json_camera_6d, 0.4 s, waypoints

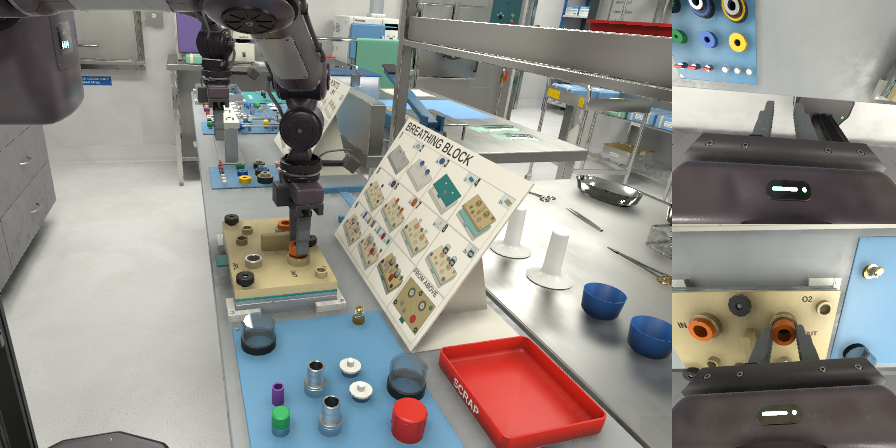R -65 33 869, -6 91 40, 35 40 -85, 32. L -287 -222 1210, -5 91 40, 28 40 -87, 27. Base. Camera 1321, 6 -91 -40
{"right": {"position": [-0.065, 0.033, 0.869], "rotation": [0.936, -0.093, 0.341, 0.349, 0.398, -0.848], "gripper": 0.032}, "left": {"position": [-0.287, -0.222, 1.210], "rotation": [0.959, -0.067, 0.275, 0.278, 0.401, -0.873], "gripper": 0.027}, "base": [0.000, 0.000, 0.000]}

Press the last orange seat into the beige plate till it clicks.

{"right": {"position": [-0.065, 0.034, 0.870], "rotation": [0.896, 0.225, -0.383, -0.441, 0.341, -0.830], "gripper": 0.001}, "left": {"position": [-0.287, -0.222, 1.210], "rotation": [0.959, -0.067, 0.275, 0.278, 0.401, -0.873], "gripper": 0.027}, "base": [0.000, 0.000, 0.000]}
